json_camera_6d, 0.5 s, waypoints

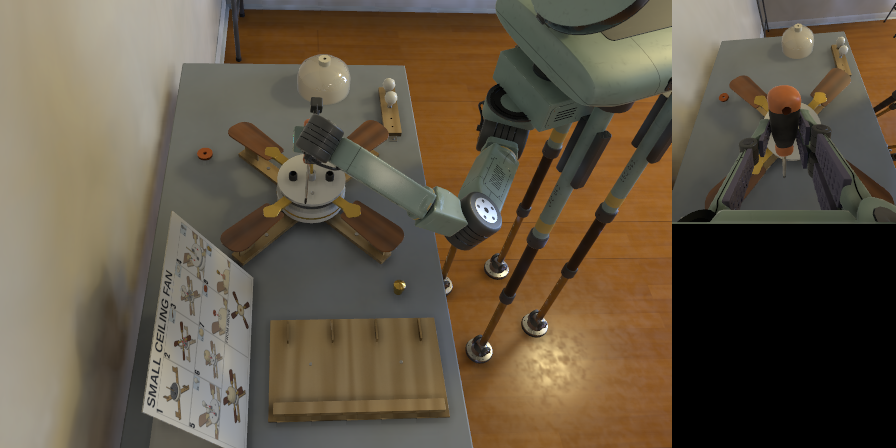R -57 -180 1355, -11 -11 99, 99 5 12, 32. Base. Camera 2042, 5 -61 -79
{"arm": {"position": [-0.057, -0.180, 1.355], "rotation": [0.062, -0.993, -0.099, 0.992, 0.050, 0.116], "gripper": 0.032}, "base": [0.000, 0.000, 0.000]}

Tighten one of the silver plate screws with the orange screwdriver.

{"arm": {"position": [-0.061, -0.165, 1.359], "rotation": [0.020, -0.825, -0.565, 0.993, -0.049, 0.107], "gripper": 0.021}, "base": [0.000, 0.000, 0.000]}
